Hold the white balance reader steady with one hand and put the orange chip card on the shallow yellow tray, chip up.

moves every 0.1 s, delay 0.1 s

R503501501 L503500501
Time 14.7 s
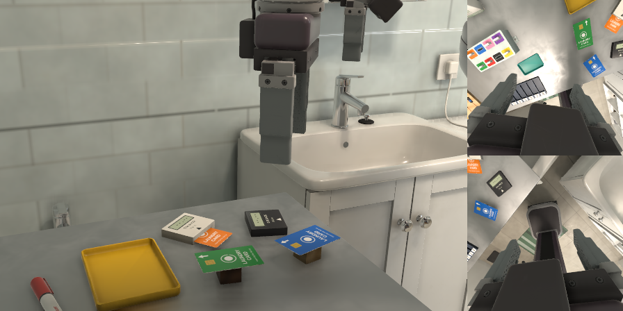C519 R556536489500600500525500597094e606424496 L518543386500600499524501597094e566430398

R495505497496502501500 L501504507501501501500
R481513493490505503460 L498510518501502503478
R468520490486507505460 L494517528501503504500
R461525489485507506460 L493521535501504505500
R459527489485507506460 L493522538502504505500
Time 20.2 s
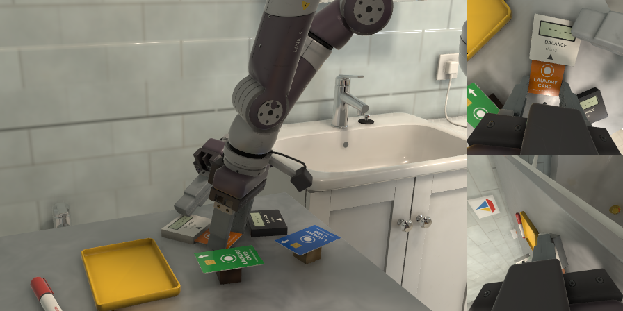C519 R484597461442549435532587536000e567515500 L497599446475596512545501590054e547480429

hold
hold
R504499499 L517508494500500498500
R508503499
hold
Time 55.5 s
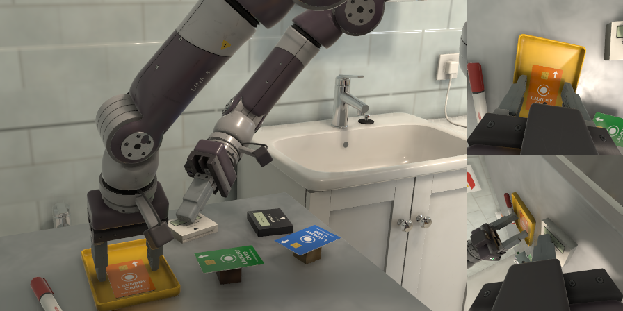C519 R487598454460556427527583549000e563515498 L468599419488595528592500539062e533497405

R515463506 L509456501
R519460507 L511449501
R519462507 L512450501
R514472505 L510464501
R507484502 L506484501
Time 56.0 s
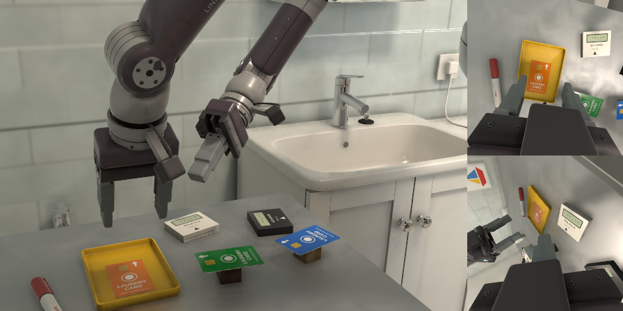C519 R492578458460557428528582549000e566492500 L472576419487595528592501539062e537473405

L503496501
hold
hold
L504499501500500501500
hold
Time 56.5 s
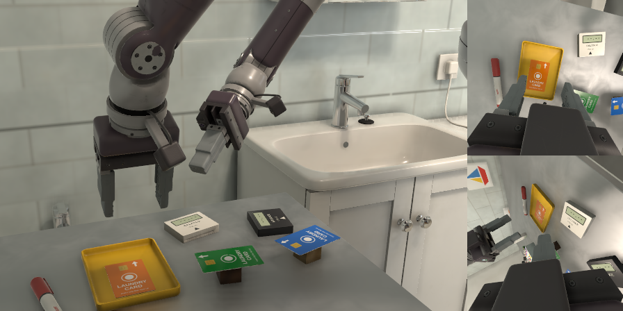C519 R492578458460557428528582549000e566491500 L472575419488595528592500539062e538472405

R503496500 L504499502
R502496500
R502497500
hold
hold
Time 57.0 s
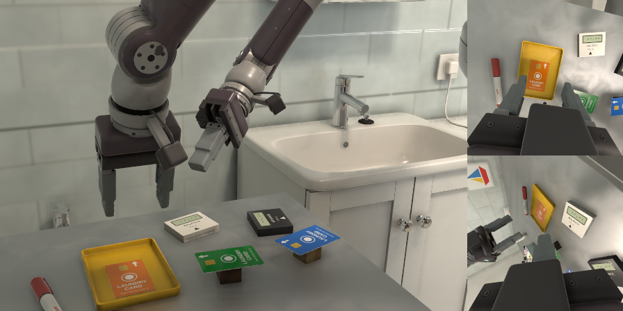C519 R491577458460557428528582549000e566490500 L472575419487595528592501539062e538472405

hold
hold
hold
hold
hold
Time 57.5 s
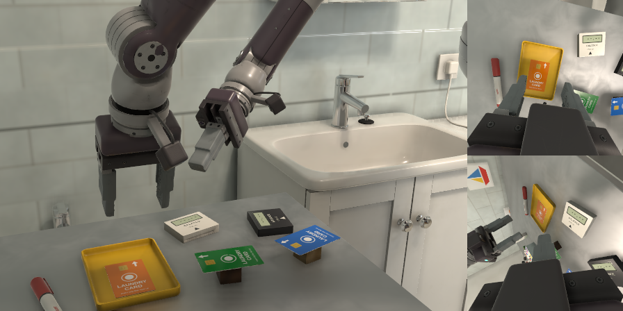C519 R491577458460557428528582549000e566490500 L472575419487595528592501539062e538472405

hold
hold
hold
hold
hold
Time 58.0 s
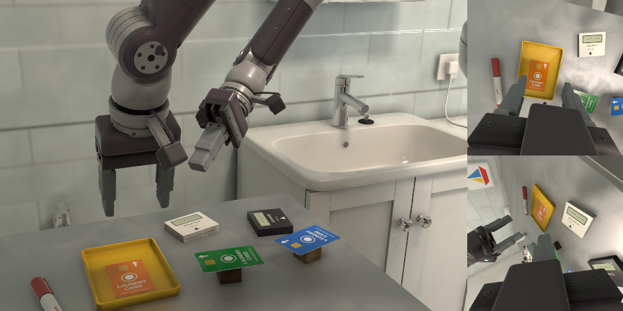C519 R491577458460557428528582549000e566490500 L472575419487595528592501539062e538472405

done
